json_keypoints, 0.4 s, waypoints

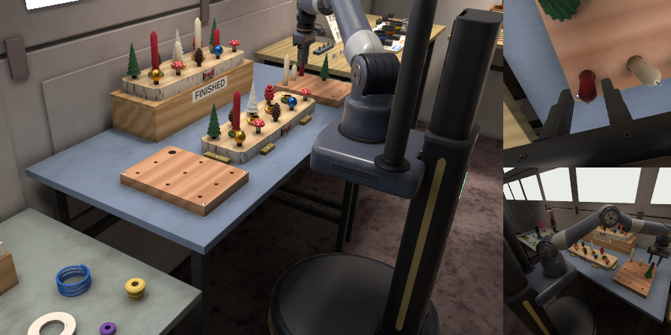R 492 -490 85, -1 1 -100, 2 100 1, 36. Base. Camera -281 1282 680, 42 -76 -49, -86 -50 4
{"arm": {"points": [493.4, -491.1, 205.3, 492.0, -518.1, 85.1, 492.9, -462.2, 85.5]}, "base": [0.0, 0.0, 0.000]}

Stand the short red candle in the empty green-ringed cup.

{"arm": {"points": [493.5, -490.9, 189.9, 492.5, -518.6, 69.8, 493.5, -462.7, 70.0]}, "base": [0.0, -0.1, 0.000]}
